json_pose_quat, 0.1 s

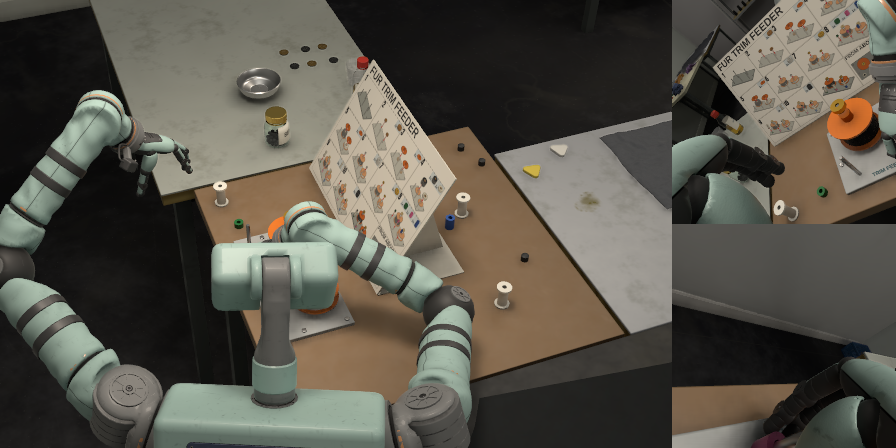R 584 73 29, -1 0 -100, 47 88 0, 13, tips 13 26 105, 18 51 105, 3 53 104. L 610 244 252, -1 0 -100, -71 71 0, 81, tips 13 11 103, 18 -89 104, 4 -89 106. Base. Camera -750 -142 1428, 73 4 -68, 6 -100 0
{"right": {"position": [0.584, 0.073, 0.029], "rotation": [0.003, -0.242, -0.970, 0.000], "gripper": 0.013, "thumb": [0.013, 0.026, 0.105], "index": [0.018, 0.051, 0.105], "middle": [0.003, 0.053, 0.104]}, "left": {"position": [0.610, 0.244, 0.252], "rotation": [0.002, 0.383, -0.924, -0.001], "gripper": 0.081, "thumb": [0.013, 0.011, 0.103], "index": [0.018, -0.089, 0.104], "middle": [0.004, -0.089, 0.106]}, "base": [0.000, 0.000, 0.000]}

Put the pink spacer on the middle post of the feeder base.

{"right": {"gripper": 0.016, "thumb": [0.013, 0.024, 0.105], "index": [0.018, 0.053, 0.105], "middle": [0.003, 0.055, 0.104]}, "left": {"middle": [0.004, -0.090, 0.106]}}
